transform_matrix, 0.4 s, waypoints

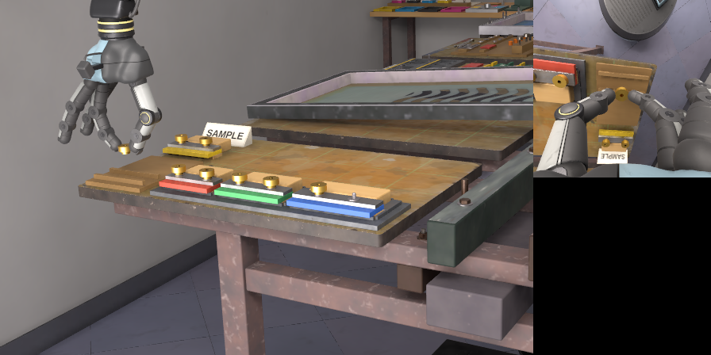R 389 222 79, -3 3 -100, -73 68 4, 21, tips 0 -24 176, 30 108 169, 0 20 178, -30 109 169. Base. Camera 295 -1281 431, 21 94 -28, 97 -24 -6
matrix: -0.678 -0.735 -0.027 0.389 -0.735 0.677 0.028 0.222 -0.002 0.039 -0.999 0.079; gripper: 0.021; thumb: 0.000 -0.024 0.176; index: 0.030 0.108 0.169; middle: 0.000 0.020 0.178; ring: -0.030 0.109 0.169
base: 0.000 0.000 0.000

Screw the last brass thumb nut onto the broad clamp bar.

matrix: -0.443 -0.896 -0.022 0.496 -0.896 0.443 0.019 0.104 -0.007 0.028 -1.000 0.080; gripper: 0.007; thumb: 0.000 -0.020 0.175; middle: 0.000 0.015 0.176; ring: -0.030 0.108 0.169
